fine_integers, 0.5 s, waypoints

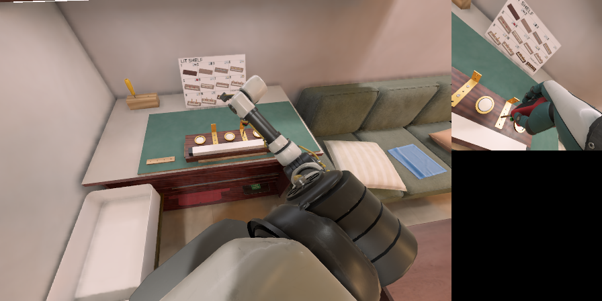R 470 -489 207, -6 -8 -100, 84 -54 -1, 27, tips 27 28 123, 23 69 125, 1 72 126, -13 66 121, -28 85 110. Base. Head -38 52. Camera 54 -52 711, 48 -38 -79, -61 -79 0
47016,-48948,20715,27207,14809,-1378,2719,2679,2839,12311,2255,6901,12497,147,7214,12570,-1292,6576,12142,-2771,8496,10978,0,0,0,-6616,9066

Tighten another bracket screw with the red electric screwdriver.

46941,-49087,20729,27209,14792,-1394,1319,1597,6319,10618,2053,4692,11696,447,5614,11970,-1199,6087,12010,-2767,8502,10975,-5,7,2,-6601,9069
